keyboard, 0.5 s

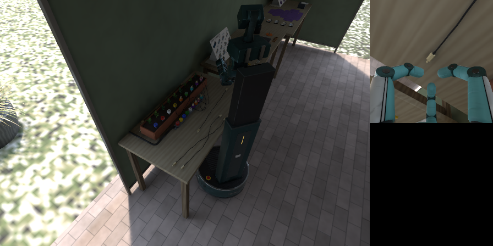R 390 1263 1704, 9 99 9, -92 5 39, 31, tips 0 -26 136, 20 12 135, -20 12 135. Base. Camera 2154, -1 73 68, 100 1 0

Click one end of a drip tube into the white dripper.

> d2 f9 s2 e2 j2 z3 thumb 0 0 2 index 5 3 2 middle -5 3 2
